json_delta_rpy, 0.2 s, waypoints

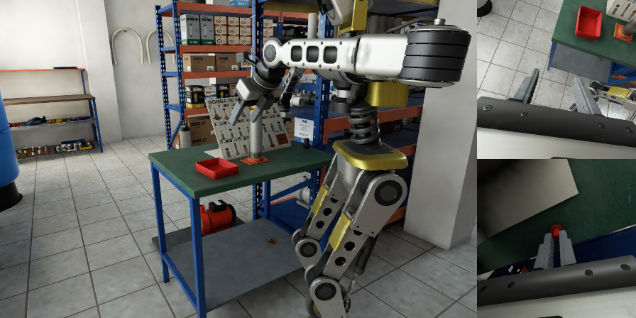R 132 -707 45, 10 4 -99, 37 -93 0, 11. L 373 192 287, 37 -53 -77, -82 -57 0, 56. Base. Camera 401 995 426, -1 -95 -30, -100 2 -2

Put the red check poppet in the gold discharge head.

{"right": {"position": {"x": 5.4, "y": -12.1, "z": 17.7}, "rotation": {"roll": -0.5, "pitch": 1.1, "yaw": 3.6}, "grip": 0.08}, "left": {"position": {"x": 0.0, "y": 0.1, "z": -0.1}}}
